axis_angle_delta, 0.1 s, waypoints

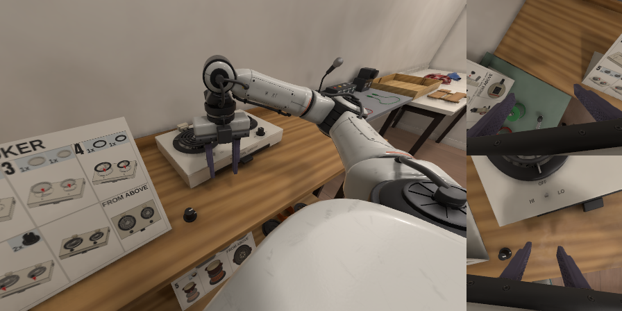R 394 -319 95, 0 -1 -100, -56 -83 1, 55. L 407 423 315, 34 17 -93, 35 -94 -4, 128. Base. Head -48 37. Camera 128 -65 430, 53 -59 -61, -74 -67 0

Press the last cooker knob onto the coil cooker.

right position: 0.8 10.0 -0.5; rotation: 0.01 0.00 1.00 20.2
left position: 0.0 0.0 0.0; rotation: -0.97 -0.19 0.15 0.1
base: 0.0 0.0 0.0
head: 0.5 0.0
